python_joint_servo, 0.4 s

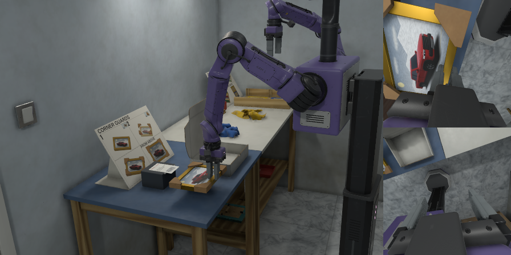R joints 152 58 71 112 8 -141 111, 353 -232 518, 0 0 -100, 0 -100 0, 94. L joints 134 19 -1 119 -39 -21 -50, 402 304 90, 0 0 -100, -99 -12 0, 18. Torso joints 827. Base. Camera -304 1522 757, 52 -80 -31, -84 -53 -5
right.servo_j([2.644, 1.010, 1.239, 1.950, 0.132, -2.469, 1.936])
right.gripper.move(0.094)
left.servo_j([2.337, 0.333, -0.021, 2.084, -0.686, -0.359, -0.869])
left.gripper.move(0.018)
torso.move(0.827)
base.move(0.000, 0.000, 0.000)

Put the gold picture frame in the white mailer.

right.servo_j([2.646, 1.013, 1.239, 1.953, 0.132, -2.469, 1.937])
left.servo_j([2.333, 0.089, 0.228, 2.030, -0.506, -0.456, -0.661])
left.gripper.move(0.000)
